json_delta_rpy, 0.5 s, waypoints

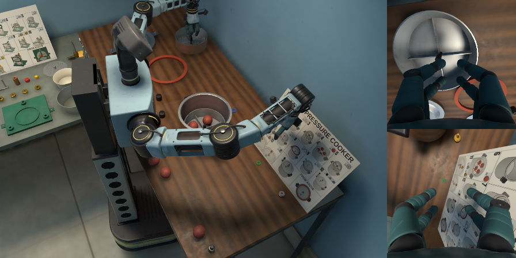R 584 -209 232, -11 17 -98, 85 53 0, 53, tips 19 -34 131, 19 35 131, -19 34 131, -19 -34 131. L 419 637 108, -1 -2 -100, 13 -99 2, 19, tips 19 17 131, 19 -18 131, -19 -17 131, -19 18 131. Base. Camera 85 -952 1282, 13 61 -78, 98 -21 0

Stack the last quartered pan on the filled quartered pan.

{"right": {"position": {"x": -0.3, "y": -0.9, "z": -0.1}, "rotation": {"roll": 0.1, "pitch": 0.1, "yaw": 0.0}, "index": {"index_x": 0.0, "index_y": 0.5, "index_z": 0.2}, "middle": {"middle_x": 0.0, "middle_y": 0.3, "middle_z": 0.0}, "ring": {"ring_x": 0.0, "ring_y": 0.1, "ring_z": 0.0}}, "left": {"position": {"x": 5.0, "y": 31.6, "z": -14.4}, "rotation": {"roll": 1.4, "pitch": -0.3, "yaw": 6.0}, "thumb": {"thumb_x": 0.0, "thumb_y": 0.1, "thumb_z": 0.0}, "index": {"index_x": 0.0, "index_y": -0.1, "index_z": 0.0}, "middle": {"middle_x": 0.0, "middle_y": -0.4, "middle_z": 0.3}, "ring": {"ring_x": 0.0, "ring_y": -0.2, "ring_z": 0.1}}, "base": {"forward": 0.3, "left": 0.0, "turn_left": 0.0}}
